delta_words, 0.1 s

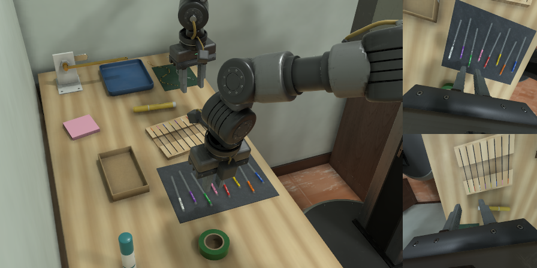R -13 614 968, -1 100 1, -87 0 -50, 40. L 37 648 638, -9 98 19, 91 0 42, 19. Camera 721, 1 63 78, 100 -2 0

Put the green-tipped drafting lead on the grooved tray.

R right 0 tipaway 0 L right 2 up 22 near 4 tipaway 0 open 21
